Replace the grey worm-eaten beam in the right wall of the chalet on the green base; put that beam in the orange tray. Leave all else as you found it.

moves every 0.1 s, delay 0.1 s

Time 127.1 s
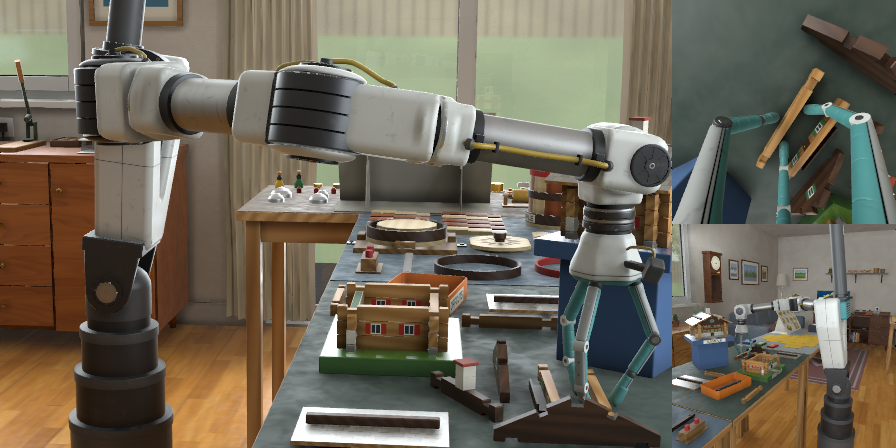C509 R581604562500600500400500509051t500485700i535520700m465520699e495518540

hold
hold
Rt500509500i488493500m512493500
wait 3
Rt500504499i497497499m503497500
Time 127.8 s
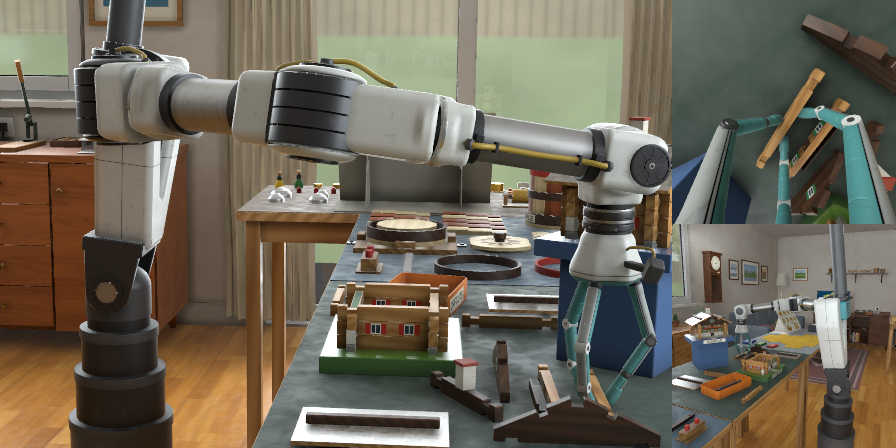C509 R581604562500600500400500509030t500492700i525515700m476514700e495518540

Rt500505499i496496499m504497500
Rt500506498i495495499m504496500
Rt500507497i495494499m504495499
Rt500508496m503495498
Rt500509496
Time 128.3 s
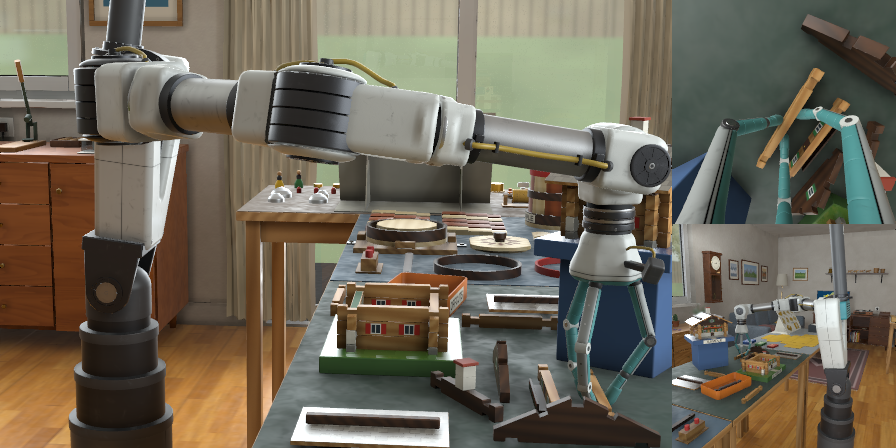C509 R581604562500600500400500509027t500493700i522513700m478514700e495518540

R499498501
hold
hold
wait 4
R498491501
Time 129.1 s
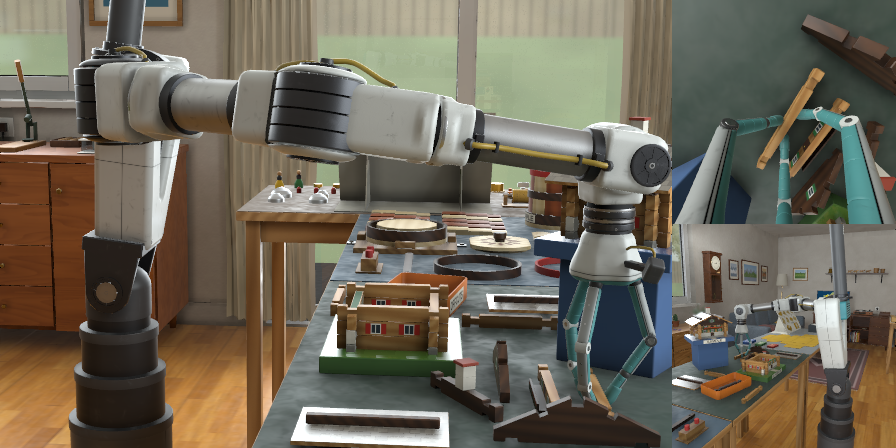C509 R581604562500600500400500509026t500493699i522514700m478514699e495517540

R497484501
R493471502
R486462502
R473458503
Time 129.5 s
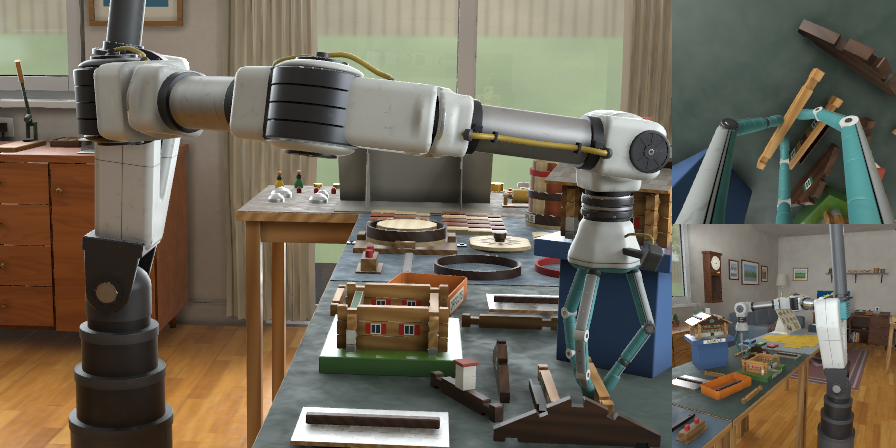C509 R580599562500600500400500509026t500493699i522514700m478514699e494516539

R459461503500501501500
R445469505
R437477505e455491469
R432483506
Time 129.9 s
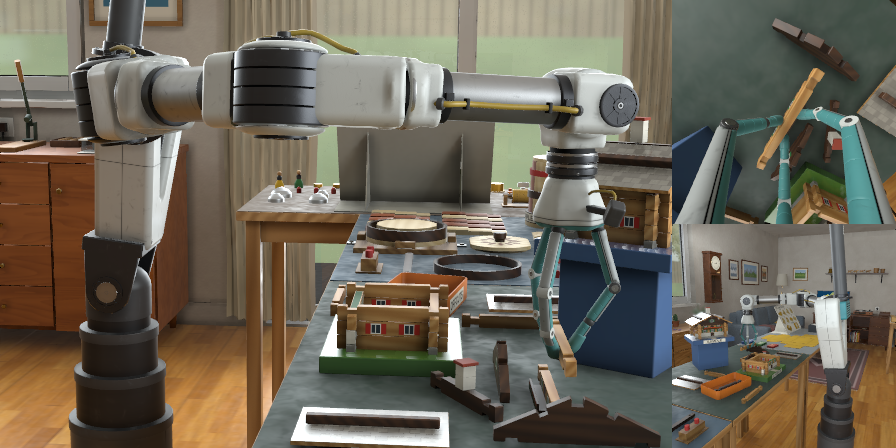C509 R567588563500600500400500510026t500493699i522514700m478514699e485511532

R431485506
R432487509500500502500
R436487513
R445487521
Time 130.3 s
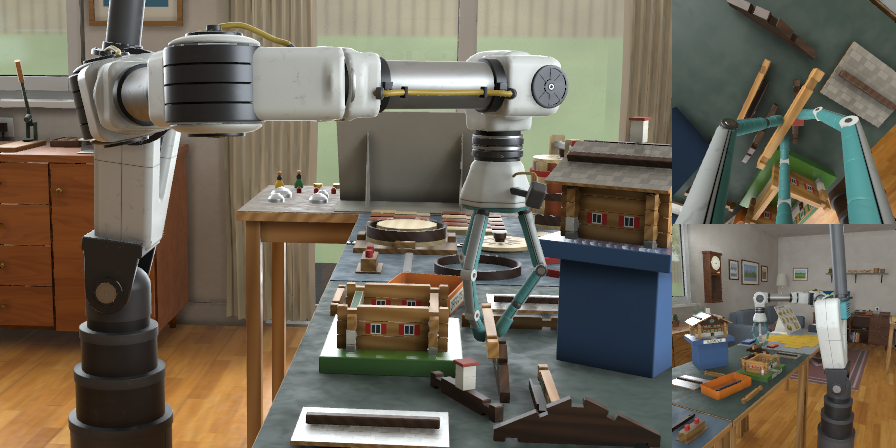C509 R543583565500600499400500510026t500493699i522514700m478514699e466510521

R456487530
R470487542e501494501
R483487552
R496487561
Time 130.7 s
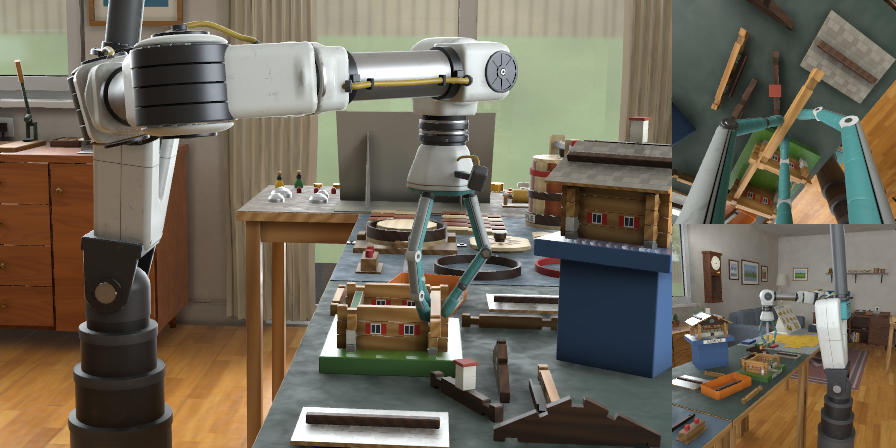C509 R531579576499600499400499510026t500493699i522514700m478514699e464508520

R504487566500501502500
R509487569
R510488570e551485534
R511491568
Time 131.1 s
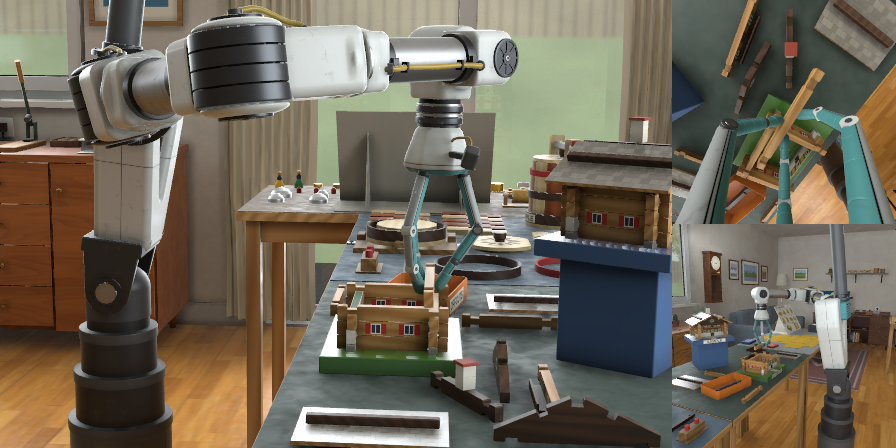C509 R533575594497600499401498511026t500493699i522514700m478514699e475505526

R510495564
R508506551
R505515538
R503519523
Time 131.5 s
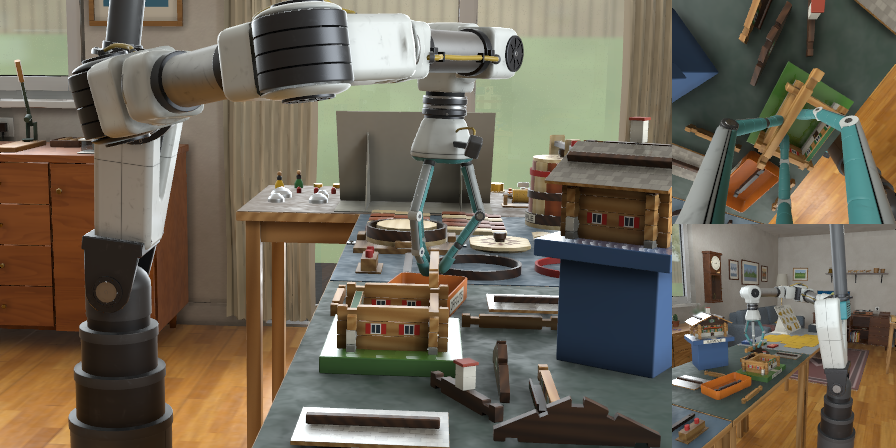C509 R536575614497600499401497511026t500493699i522514700m478514699e491501538

R501517512
R500510505
R499505502
hold
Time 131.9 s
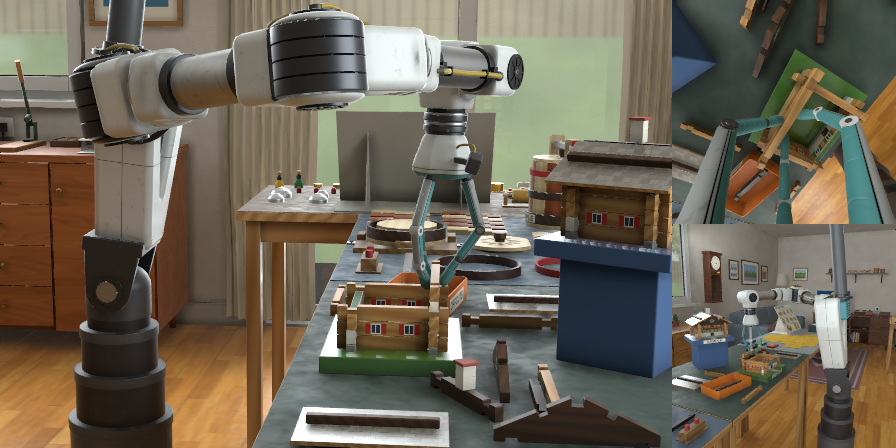C509 R536581618497600499401497511026t500493699i522514700m478514699e495503541

hold
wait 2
R499501501499500501500
R499503501
R499505501499500502500
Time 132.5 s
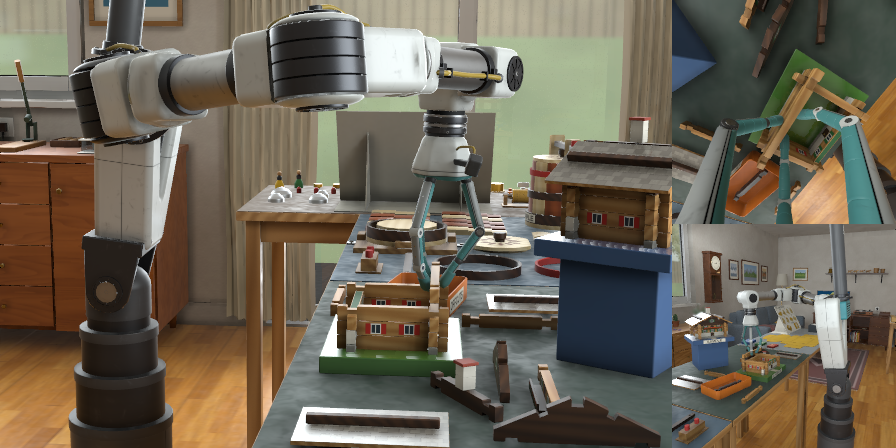C509 R536581618497600499401497511026t500493699i522514700m478514699e495504541

R499506501
R499506501
R499507502
R499507502
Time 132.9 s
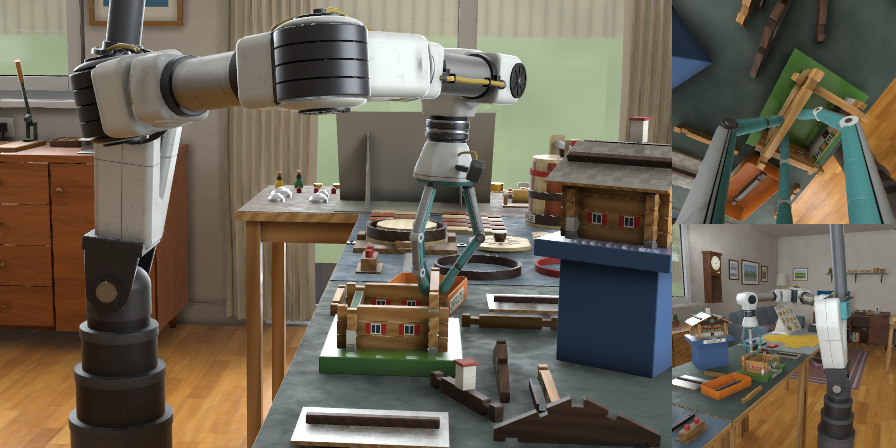C509 R536583618495600498401495511026t500493699i522514700m478514699e496505542

R499507501
R499506501
hold
hold
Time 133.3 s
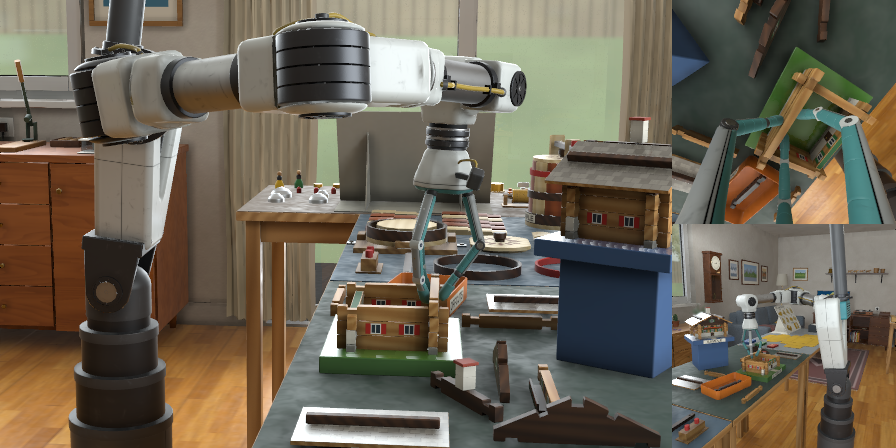C509 R536586618495600498401495511026t500493699i522514700m478514699e496506542

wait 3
R499500501
hold
hold
R499500501t500490500i515509500m485509500
Rt500487500i517510500m483510500
Rt500487500i517510500m483510500
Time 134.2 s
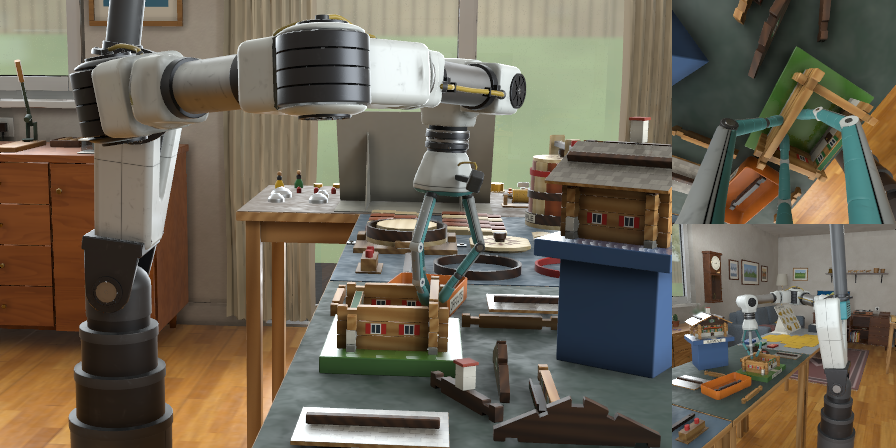C509 R536586618495600498401495511030t500492698i524515700m476515699e496506542

Rt500496500i506503499m494503499
Rt500503501i499498500m502498500
Ri496497500m505496500
Ri496497500
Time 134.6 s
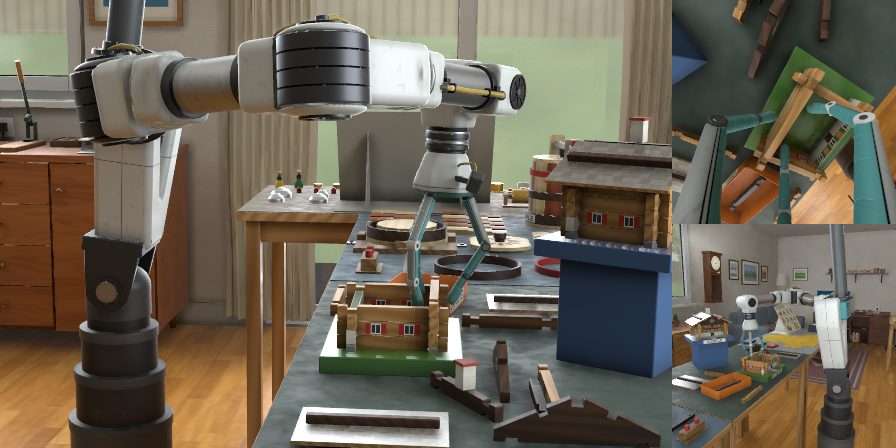C509 R536587618495600498401495511060t500482699i539523699m461523699e496506542

Rt500501500
hold
hold
R499490501
R499480500
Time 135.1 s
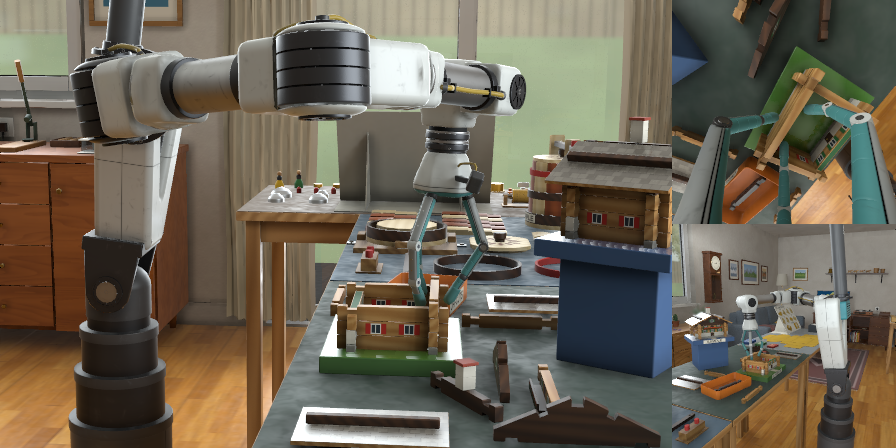C509 R536586618495600498401495511052t500484700i535520699m465520699e496506542

R498467496e493485496
R497460489
R494464475500499499500
R492474461
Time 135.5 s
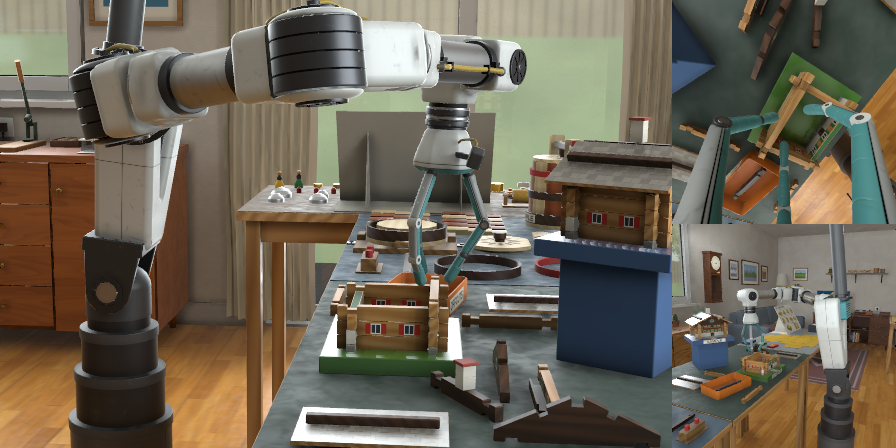C509 R536577616495600498401496511052t500484700i535520699m465520699e494502541

R489489447
R487502437
R486511431500500499500
R487515429e445517465
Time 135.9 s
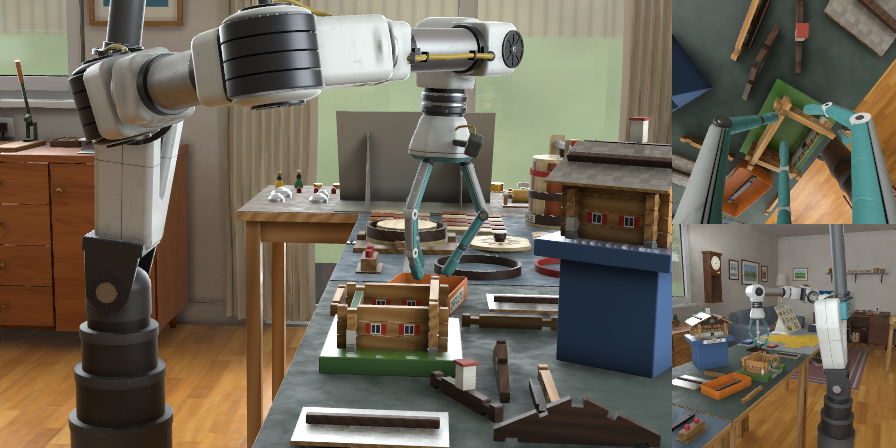C509 R533574596497600499401497510052t500484700i535520699m465520699e478504528

R491516431e447514470
R498517436499499499500
R511518446
R525519457
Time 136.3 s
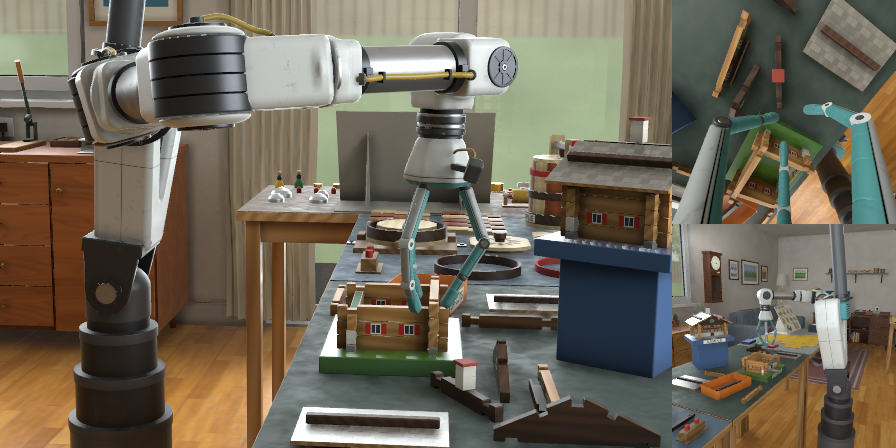C509 R531579576498600499400498509052t500484700i535520699m465520699e466508521

R542518470500500499500
R555518482
R565517491500500498500
R569517497e549501527
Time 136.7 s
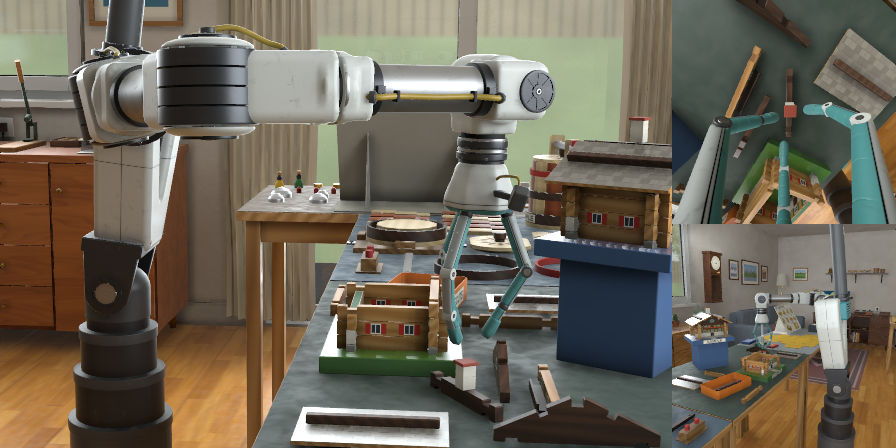C509 R545585566498600500400498509052t500484700i535520699m465520699e468510521

R570516499
R568516500499499498500
R561515501
R551515501
